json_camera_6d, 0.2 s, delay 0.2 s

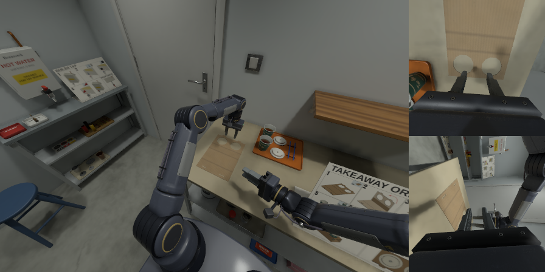R 173 153 567, -66 -38 65, -15 -78 -61, 24. L 161 -7 832, 0 71 71, -87 -34 35, 46. Base. Camera 664, 0 -71 -70
{"right": {"position": [0.173, 0.153, 0.567], "rotation": [-0.740, 0.497, -0.453, -0.150, -0.779, -0.609], "gripper": 0.024}, "left": {"position": [0.161, -0.007, 0.832], "rotation": [-0.488, 0.617, -0.617, -0.873, -0.343, 0.347], "gripper": 0.046}, "base": [0.000, 0.000, 0.000]}

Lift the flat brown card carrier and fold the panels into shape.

{"right": {"position": [0.173, 0.153, 0.567], "rotation": [-0.740, 0.496, -0.453, -0.149, -0.779, -0.609], "gripper": 0.024}, "left": {"position": [0.161, 0.015, 0.856], "rotation": [-0.488, 0.619, -0.616, -0.873, -0.344, 0.346], "gripper": 0.046}, "base": [0.000, 0.000, 0.000]}
